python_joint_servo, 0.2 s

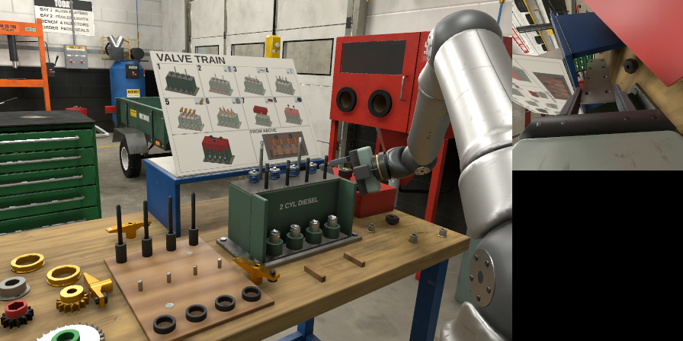R joints 43 51 -6 85 85 71 -37, 621 -320 98, 78 51 -36, -36 -11 -93, 58. Torso joints 459. Base. Camera -55 367 366, 80 -54 -26, -55 -83 4
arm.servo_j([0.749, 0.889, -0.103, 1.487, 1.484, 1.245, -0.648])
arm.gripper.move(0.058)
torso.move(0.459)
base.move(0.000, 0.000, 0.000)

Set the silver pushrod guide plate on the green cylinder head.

arm.servo_j([0.772, 0.917, -0.057, 1.522, 1.614, 1.209, -0.674])
arm.gripper.move(0.048)
